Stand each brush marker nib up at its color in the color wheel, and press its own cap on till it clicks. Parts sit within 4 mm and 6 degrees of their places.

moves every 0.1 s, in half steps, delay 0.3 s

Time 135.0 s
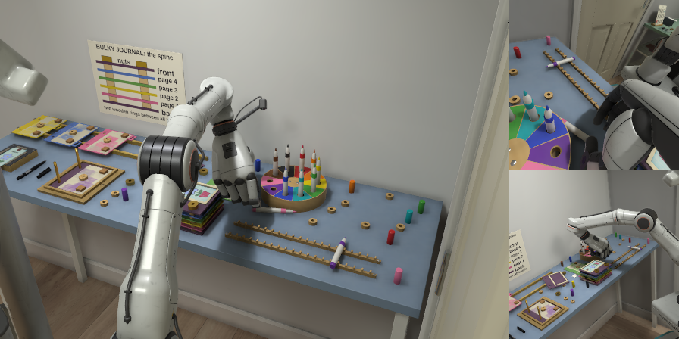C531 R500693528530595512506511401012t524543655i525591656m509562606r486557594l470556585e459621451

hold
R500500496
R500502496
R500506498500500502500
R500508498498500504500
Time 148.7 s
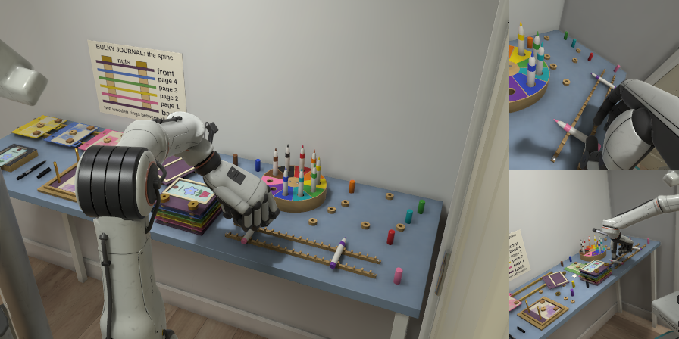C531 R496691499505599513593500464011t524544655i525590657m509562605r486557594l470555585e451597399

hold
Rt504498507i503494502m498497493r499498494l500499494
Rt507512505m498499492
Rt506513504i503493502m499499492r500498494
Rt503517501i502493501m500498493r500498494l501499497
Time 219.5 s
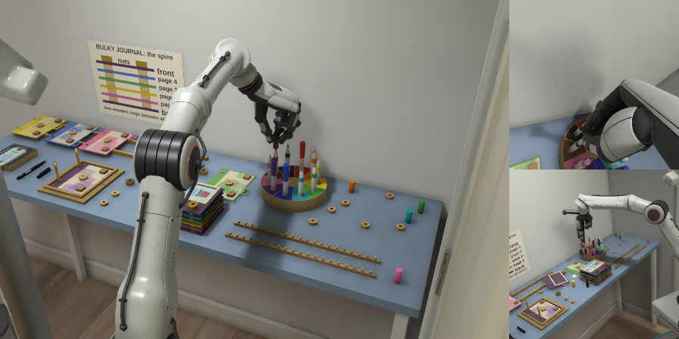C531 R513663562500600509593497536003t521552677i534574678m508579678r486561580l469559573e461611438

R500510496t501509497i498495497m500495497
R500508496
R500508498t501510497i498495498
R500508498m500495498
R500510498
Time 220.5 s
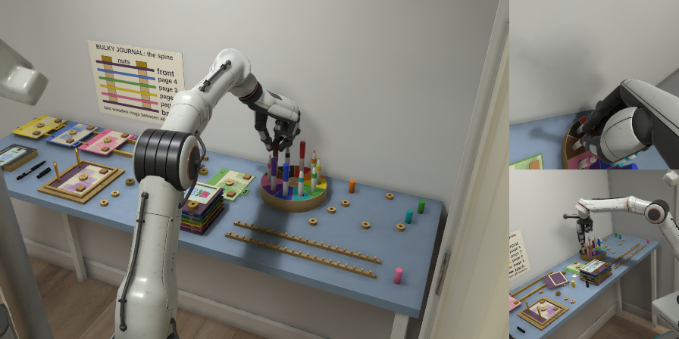C531 R513669561500600509593497536004t521551677i534574678m508579678r486561580l469559573e461611437

R500516496t501513496i498492497m500493497
R500520496t501514496
R498520496
R500498498500500500500
hold
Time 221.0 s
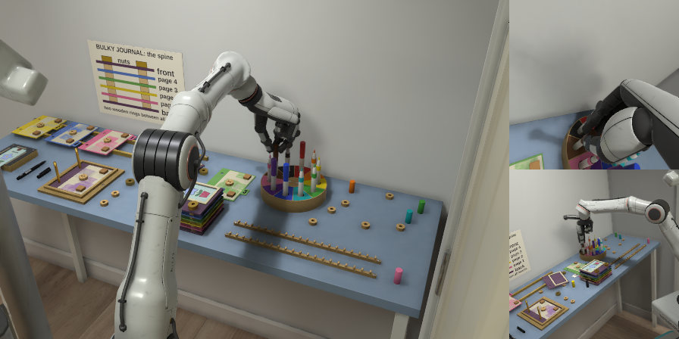C531 R513671562500599510593496536003t521552676i534573677m508579677r486561580l469559573e461610437

hold
hold
hold
hold
R498500496498500502500t501510497i498494498m500495498
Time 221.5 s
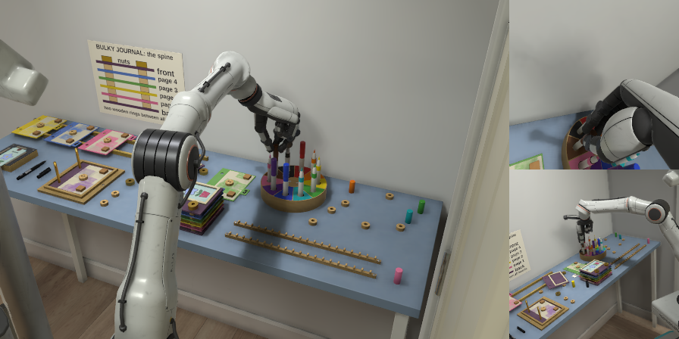C531 R513670562500599510593496536003t521552676i534573678m509579678r486561580l469559573e461610437

R498498496t500503499i499498499m500498499
R500496498t500499500i500501500m500501500
Rt500499500i500501500m500502500
Rt500499500i500502500m500502500
Rt500498500i500502500m500502500
Rt500494500i501511501m500506500r500499502l500499502
Rt500489500i502518500m500513500r500496505l501497504
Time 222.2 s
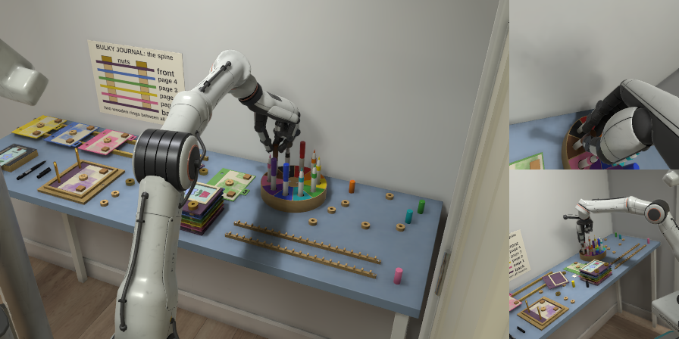C531 R513670562500600509593497536006t521550677i534575678m509580678r486561580l469559573e461611437

Rt501487500i499518500m500515500r500497509l501497508
Rt501492500i499512499m500509500r500500506l501499505
Rr500499504l501500503
Rr500500503l501500502
Rl500500502
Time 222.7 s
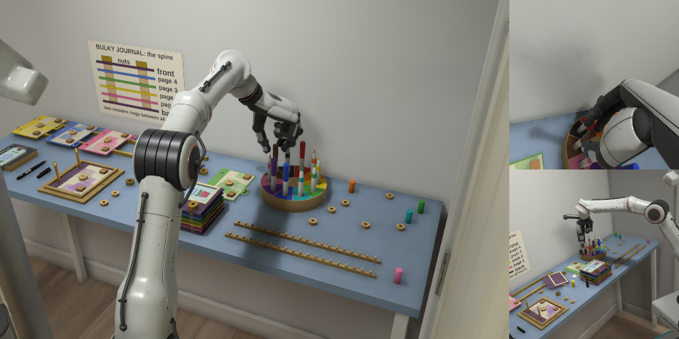C531 R513670562500600509593497536031t521540677i535591678m509593678r486558585l469556577e461611437

Rr500500503l500500502
Rr500500503l500500502
Rl501500502
Rr500499502
Rl501499502
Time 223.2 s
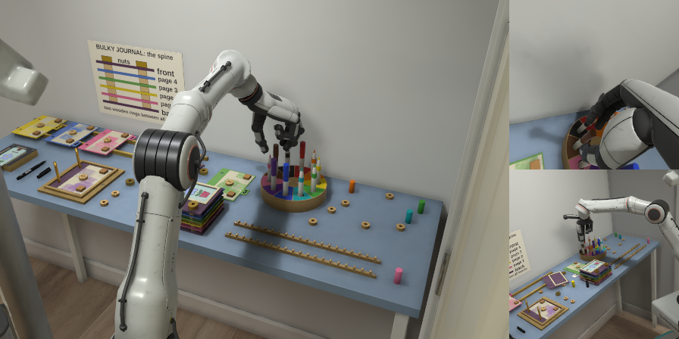C531 R513670562500600509593497536039t522536677i534596678m509596678r486558591l469556582e461611437

R500494496
R500486496
R502474498
R508456498
R522446494498502500500
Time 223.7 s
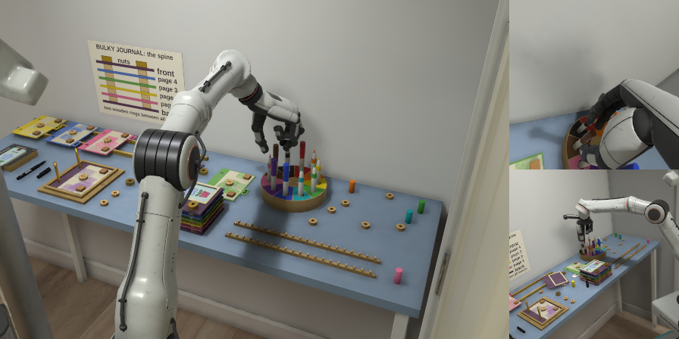C531 R513670561500600509593497536039t522536677i534596678m509596678r486557594l470555585e461611437

R554452488498506500500
R582468484496510500500
R598484480496510502500
R600494480496510500500
R600500480496512500500
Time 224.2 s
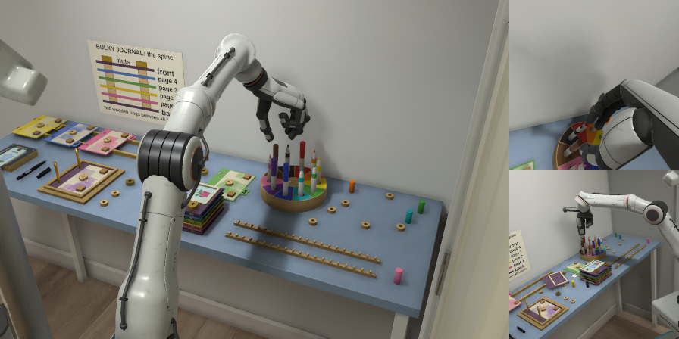C531 R518659561500600509594497534039t522536677i534596678m509596678r486557594l470555585e463612439

R598506482496514500500
R596516482496512500500
R592528482494512498500
R586544482494512498500
R570562486496512500500
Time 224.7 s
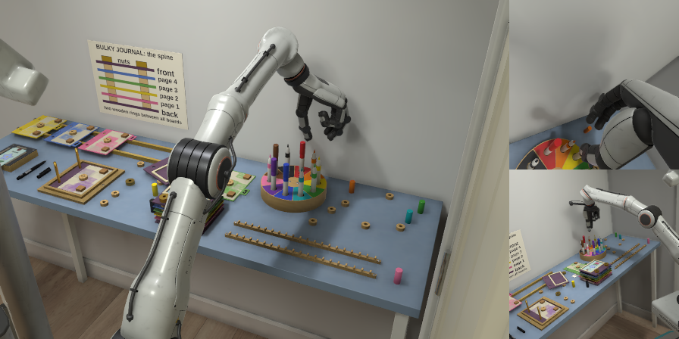C531 R545658556499600504597500524039t522536677i534596678m509596678r486557594l470555585e475622448

R550574488498510500500
R530576492498508498500
R512556496498504498500
R502534498
R498514498
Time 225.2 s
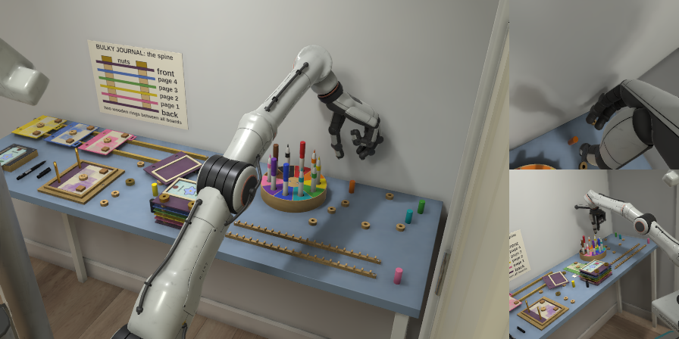C531 R566673552498600500599502514039t522536677i534596678m509596678r486557594l470555585e486634454

hold
hold
R500496498500502500500
hold
hold
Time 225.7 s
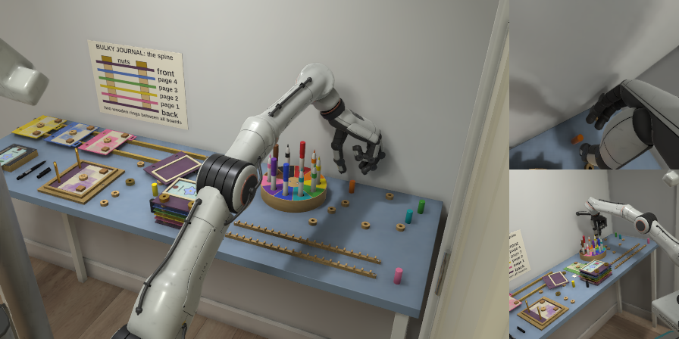C531 R567682551499600499599501512039t522536677i534596678m509596678r486557594l470555585e486633453

R498512498t500504500i500498500m500496500
R498524500502500498500t500505500i500497500m500495500
R498534500t500505500
R498536500t500505500i500497500m500495500
R500534498502500500500t500504500i500497500m500495500
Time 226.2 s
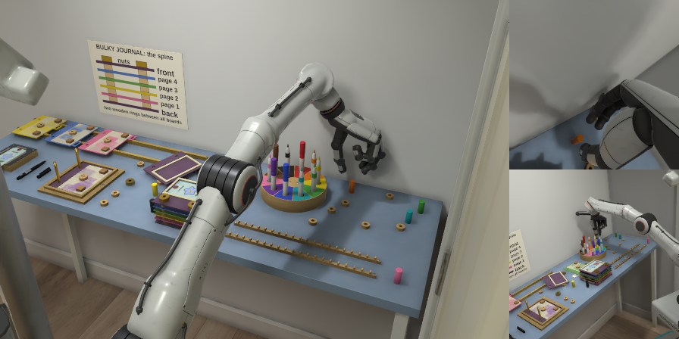C531 R567683552499600499599501511038t522537677i534596678m509595678r486557594l470555585e486634454

R500528498t500504500i500497500m500495500
R500520496t499504500i500497500m500495500
R498514496t499504500i500497500m500495500
Rt500504500i500497500m500495500
R500500498t500504500i500496501m500495500
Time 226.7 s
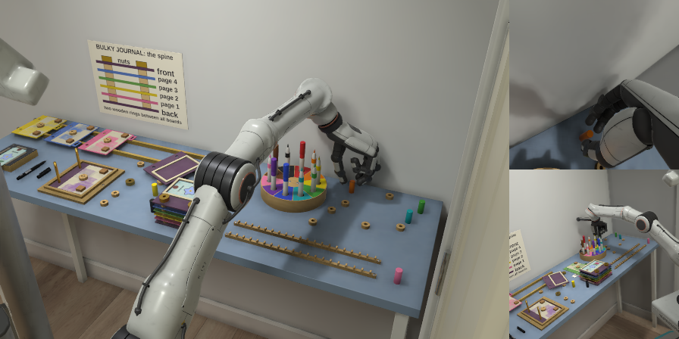C531 R567692552500600500599500511023t522545677i534591678m509587678r486557594l470555585e485631452

Rt500504500m500495500
Rt500504500i500495500m500495500
Rt500505500i500493500m500495500
Rt500499500m500500499
Ri500494499m500501499
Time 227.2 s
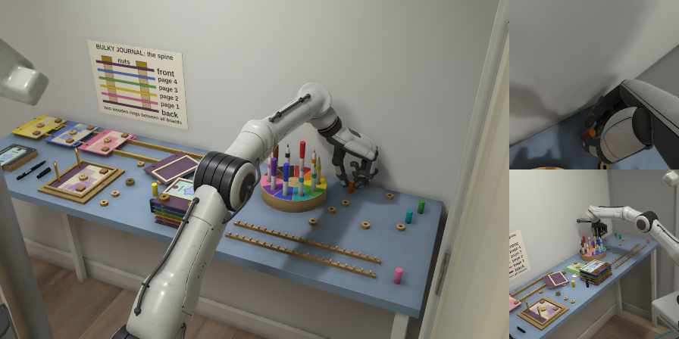C531 R567694552500600500599500511011t521550677i534586678m509580678r486557594l470555585e485631452

Rt500504499i499498499m500498499
Rt501511497i499497499m500494499r500501498l500500498
Rt501516496i499497499m500493498r500500496l501500496
Rt501513496i499495498r500500496
R500496498i499494498m500494497r500500496l501501496
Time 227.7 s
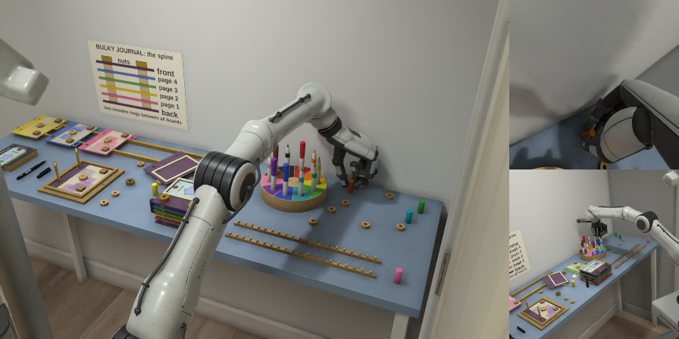C531 R567694552500600500599500511008t521550677i534579678m509579678r486557594l470555585e485631452

R500488498r500500496l501501496
R498476498500498498500r500500496
R488454500500494498500r500501496l500501497
R476434504500492498500r499501496l500501497
R460420506500488498500
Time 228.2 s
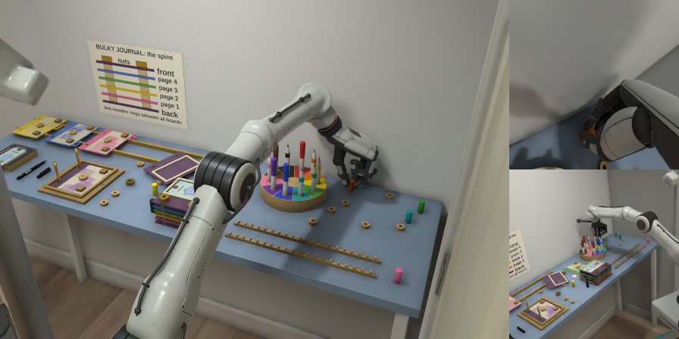C531 R567694552500600500599500511004t522553677i534580678m509577678r486557588l470556579e485631452

R444414510500482498500r499501496l500501497
R434414512500480498500
R428418514500480498500
R426426514500482498500m499493497r500502498l500501498
R430438514500484498500
